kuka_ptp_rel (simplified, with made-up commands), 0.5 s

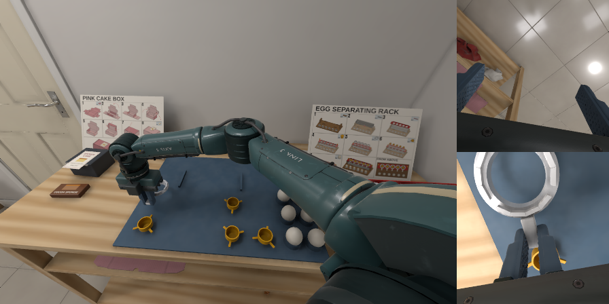R joints 86 5 -97 62 -90 81 91, 540 -1 65, 0 0 -100, -57 -82 0, 13. L joints 46 103 -39 114 101 -94 15, 314 475 207, 0 0 -100, 0 100 0, 110. Torso joints 387. Base. Head -31 35. Camera 105 -44 512, 70 -41 -58, -51 -86 0

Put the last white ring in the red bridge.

R: PTP_REL {A1 6.55, A2 22.94, A3 2.39, A4 28.71, A5 2.52, A6 5.05, A7 5.43}
R: GRIP(0.0)
L: PTP_REL {A1 -0.02, A2 -0.01, A3 -0.05, A4 -0.10, A5 0.00, A6 0.04, A7 -0.10}
